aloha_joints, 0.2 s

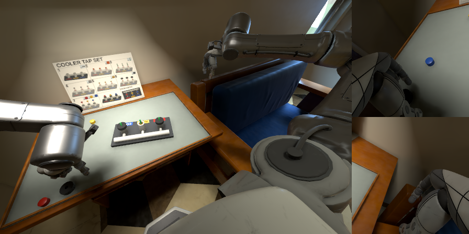R joints 69 104 -62 124 75 -65 61, 569 -483 228, 0 0 -100, 97 -26 0, 29, tips 14 20 134, 17 82 135, 7 47 80, -11 43 71. L joints 110 50 -107 131 -101 91 -26, 441 185 76, 1 0 -100, -58 -81 0, 33, tips 13 -16 134, 16 -85 136, 6 -47 80, -11 -44 71. Torso joints 621. Base. Camera 126 -42 503, 62 -35 -70, -49 -87 0
[1.912, 0.880, -1.867, 2.283, -1.768, 1.580, -0.447, 0.32, 0.013, -0.016, 0.134, 0.016, -0.085, 0.136, 0.006, -0.047, 0.080, -0.011, -0.044, 0.071, 1.210, 1.823, -1.085, 2.164, 1.309, -1.132, 1.057, 0.28, 0.014, 0.020, 0.134, 0.017, 0.082, 0.135, 0.007, 0.047, 0.080, -0.011, 0.043, 0.071, 0.621, 0.000, 0.000, 0.000]

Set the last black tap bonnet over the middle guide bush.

[1.880, 0.932, -1.916, 2.283, -1.750, 1.590, -0.363, 0.33, 0.013, -0.016, 0.134, 0.016, -0.085, 0.136, 0.006, -0.048, 0.079, -0.011, -0.044, 0.071, 1.210, 1.823, -1.086, 2.164, 1.309, -1.131, 1.057, 0.28, 0.014, 0.019, 0.134, 0.017, 0.082, 0.135, 0.007, 0.047, 0.080, -0.011, 0.044, 0.071, 0.621, 0.000, 0.000, 0.000]
